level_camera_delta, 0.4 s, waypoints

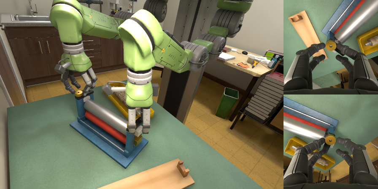R -197 318 488, 2 100 7, -98 0 21, 28, tips 18 -21 147, 18 23 147, -18 23 147, -18 -23 146. L 23 319 328, 7 100 0, -7 0 100, 29, tips 18 22 147, 18 -22 147, -18 -23 146, -18 23 146. Base. Camera 1336, 6 54 84, 99 -11 0

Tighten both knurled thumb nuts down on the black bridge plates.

R507500497500550500480t500513496i500484495m500484496r500516496 L498501493500553500482t500498499i500502499m500505500r500495500 B500500500
